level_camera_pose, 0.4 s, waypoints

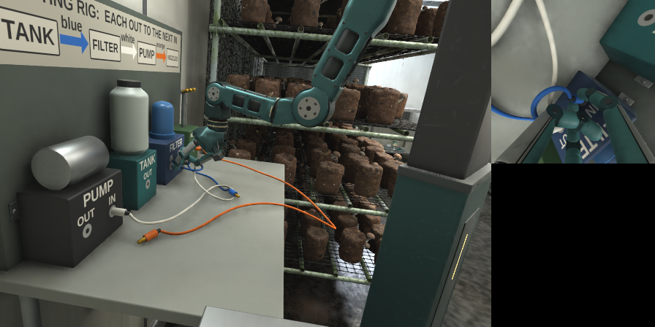R -165 279 858, -66 75 1, -75 -66 1, 22, tips 0 30 106, 14 8 155, -11 6 153. Base. Camera 333, 3 28 96, 100 -9 0
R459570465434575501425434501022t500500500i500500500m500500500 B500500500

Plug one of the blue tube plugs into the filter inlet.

R458570465433575501425433501007t500499500i479488488m521487486
